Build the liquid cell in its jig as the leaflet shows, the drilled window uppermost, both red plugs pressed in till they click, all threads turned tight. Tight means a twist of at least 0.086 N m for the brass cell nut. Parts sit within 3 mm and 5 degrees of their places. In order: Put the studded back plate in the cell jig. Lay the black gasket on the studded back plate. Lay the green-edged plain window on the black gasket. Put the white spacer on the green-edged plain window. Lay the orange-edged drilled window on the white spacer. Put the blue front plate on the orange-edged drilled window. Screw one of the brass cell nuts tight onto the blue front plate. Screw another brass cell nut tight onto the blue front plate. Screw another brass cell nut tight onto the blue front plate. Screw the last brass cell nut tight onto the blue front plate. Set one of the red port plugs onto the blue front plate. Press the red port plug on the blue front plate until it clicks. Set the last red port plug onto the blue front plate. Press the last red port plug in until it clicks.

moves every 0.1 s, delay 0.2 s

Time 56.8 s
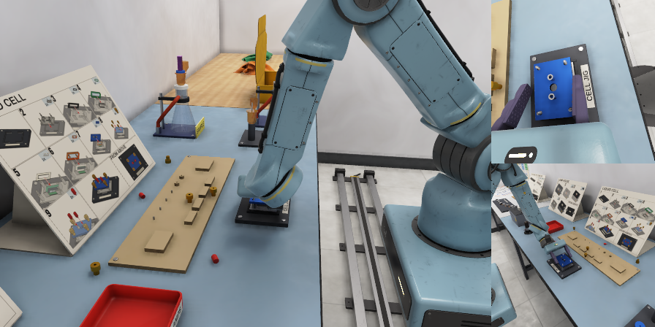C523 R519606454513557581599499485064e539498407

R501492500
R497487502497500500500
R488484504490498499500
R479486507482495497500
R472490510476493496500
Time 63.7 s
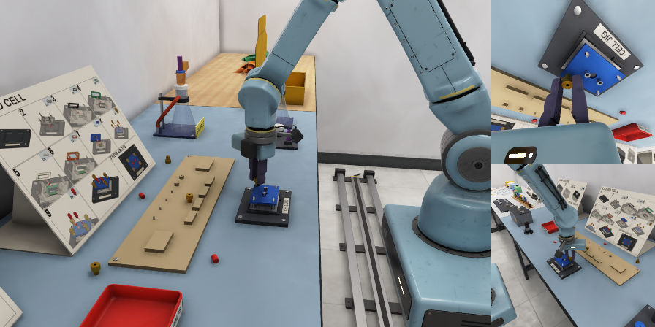C523 R509602461501600499556498417015e556484449

R496501501500558500500
R496501502500558500500
R497501502500557500500
R497501503500557500500
R498501503500557500500e489506479
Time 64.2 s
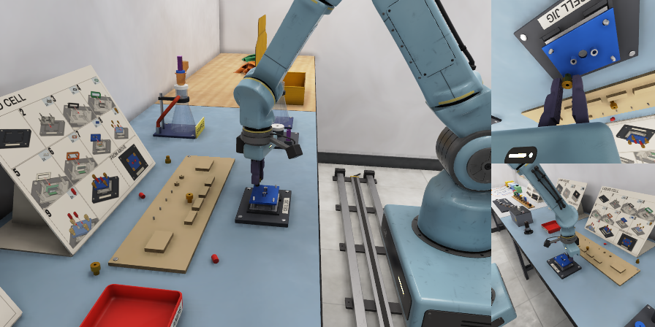C523 R507602461501600499452499412015e552485439

R499501504500558500500
R500501504499558500500
R501501504499557500500
R501501504500557500500
R502501503500557500500
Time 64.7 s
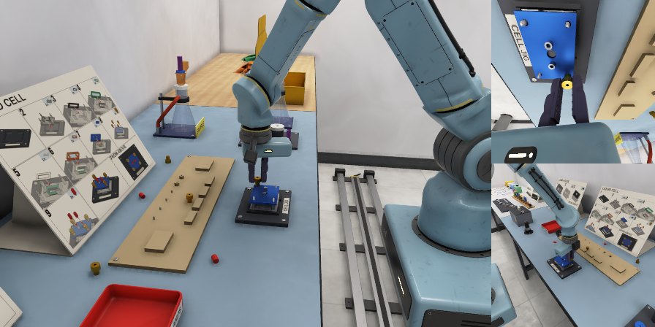C523 R506602463500600499400500500015e547488429

R503501503500557500500
R503501502500558500500
R503501501500557499500
R504501500500558500500
R504501500500556500500
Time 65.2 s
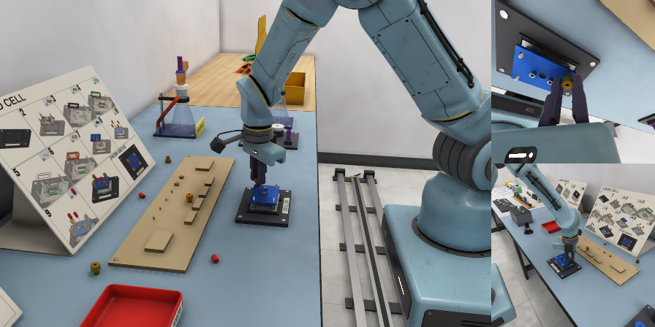C523 R507602464500600500453500588015e542493417

R503501499500556500500
R503501499501558500500
R503501498501555500500
R502501498500545500500
R501501498500531500500
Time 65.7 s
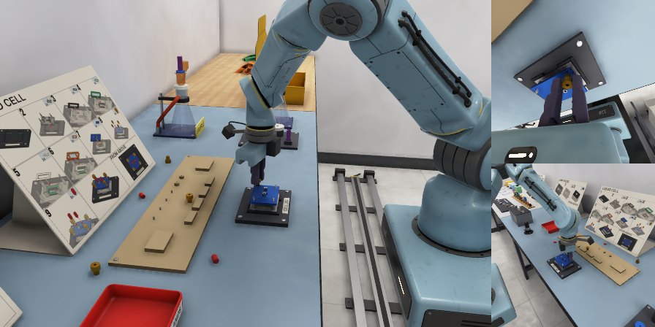C523 R509602464501600500555499584015e536503403

R500501499500517500500
R500501500
hold
hold
R500501500500499500510
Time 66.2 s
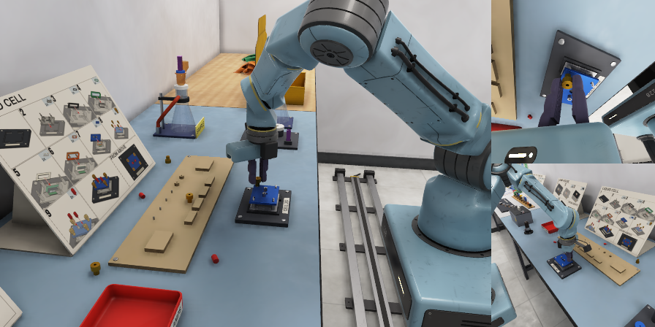C523 R510602464501600501589499546015e532510396

R500501500500499500505
hold
hold
R500500501500493500500
R500499502500481500500
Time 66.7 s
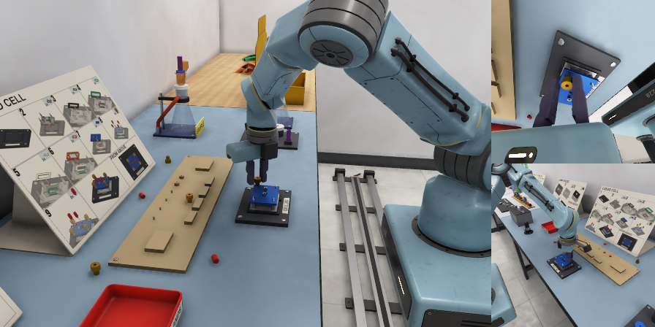C523 R510603464501600501589499546020e532510396

R499498503500467500500
R498499504500454500500
R497500503500446500500
R496500502500444500500
R496499501500444500500
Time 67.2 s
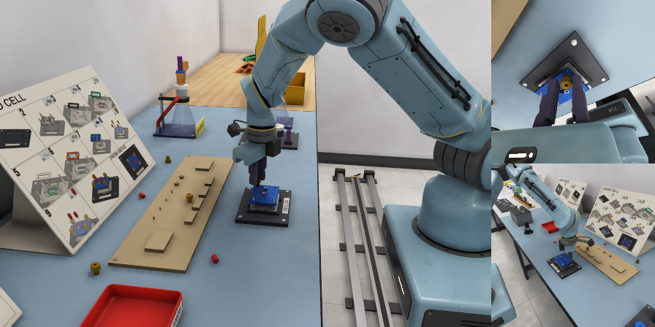C523 R509602465501600501549499587020e535503402

R496500500500444500500
R495500499500444500500
R495500498500444500500
R496499497500444500500
R498500497500444500500
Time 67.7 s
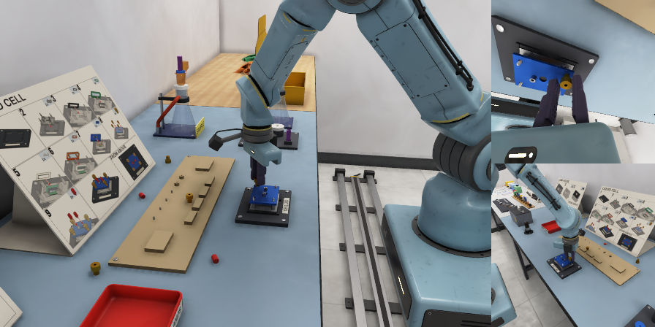C523 R507602465500600500458500591020e541493416

R498500496500445500500
R499500496500445500500
R500500495500445500500
R501500496500444500500
R502500496500444499500
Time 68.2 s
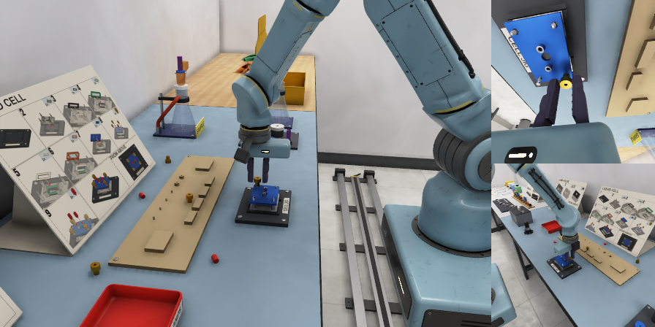C523 R505602463500600499400500496020e546488428

R502500496500444500500
R503500496500445500500
R504500497500444500500
R504500498500444500500
R505500500500444500500
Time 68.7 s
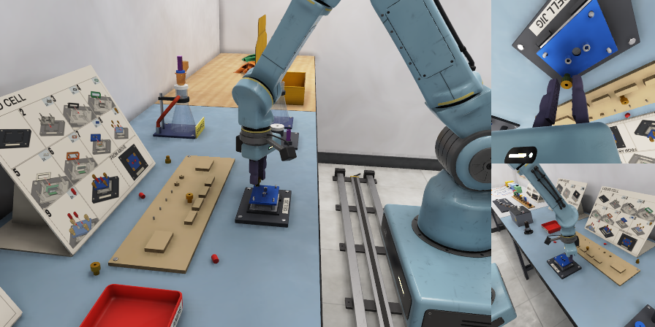C523 R507602460501600499454499411020e551485438

R505500500500443500500
R504500501500445500500
R504500502500444500500
R504500503500444500500
R503500504500444500500
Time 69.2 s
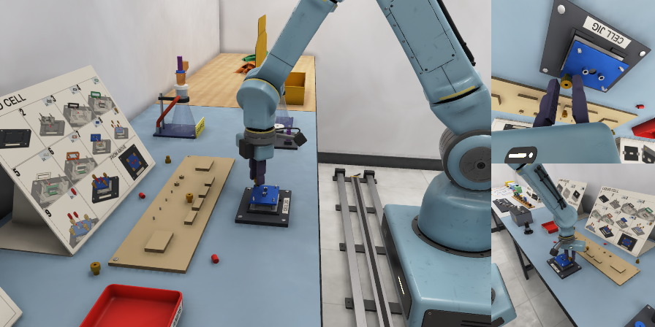C523 R509602460502600499555498417020e555484448

R502500504499444500500
R501500504499444500500
R500500505500444500500
R499500505500444500500
R498500504500444500500
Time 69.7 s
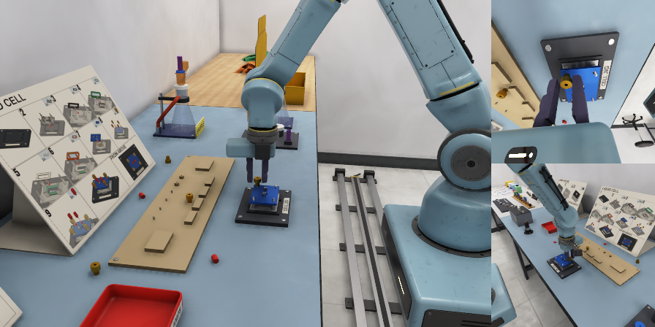C523 R510602462501600499600499497020e559485458

R498500503500451500500
R497500501499463500500
R497500501499476500490
R499500500500489500500
hold
